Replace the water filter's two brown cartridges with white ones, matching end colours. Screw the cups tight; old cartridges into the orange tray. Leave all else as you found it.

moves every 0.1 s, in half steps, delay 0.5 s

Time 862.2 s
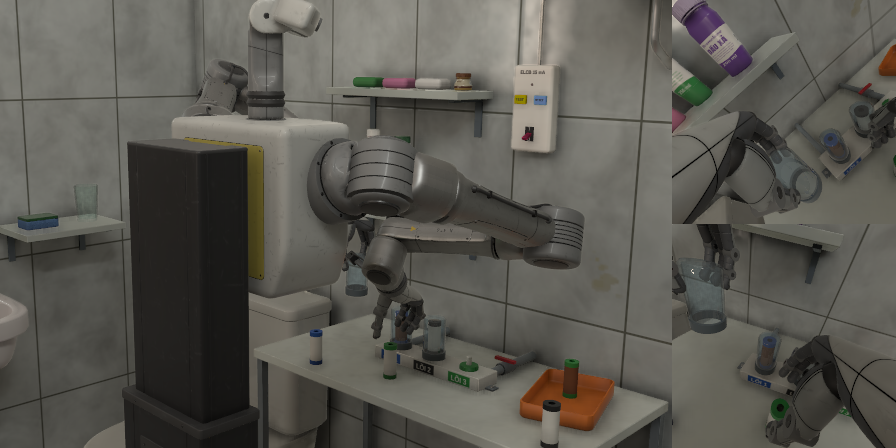C511 R533642683477593530575497566061t512512634i525589635m507590635r489590631e600576610 L516615719500600500418500443043t514479634i525419635m507420634r489424632e437514745

Lt497482496
Lt497482496
Lt497481496
Lt497481496
R502502496t500503500i500498500m500498500r500498500 Lt497482496
R506514496t500504500m500499500r500497500 Lt497482496
R508528497t501515499i500492500m500496500 Lt497482496
R506542496t500501500i500499500m500498500 Lt497481496
R502546496t500509499i500494499m500496499 Lt497481496
R499542497t499494500i500503500m499500500e494498515 Lt497482496
R499534497i500502500e494464541 Lt497482496
R501518498m500501501e499462534 Lt498482496
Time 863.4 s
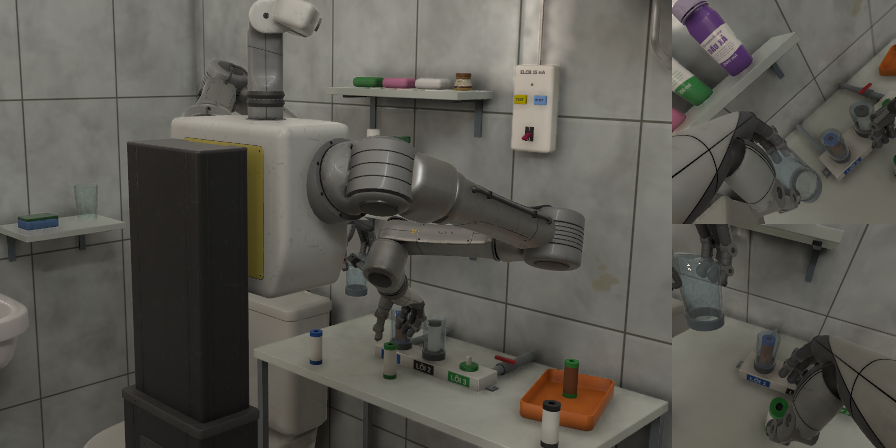C511 R534645683477593530575497566054t513517634i525587635m507589635r489588631e600578609 L516615719500600500418500443043t514479634i525419635m507420634r489424632e437514745

Lt498481496
Lt498482496
Lt498482496
Rt500502501i500498500m500498500r500498500 Lt498482496
R501498498t501506501i500495500m500494500r500494500 Lt498482496
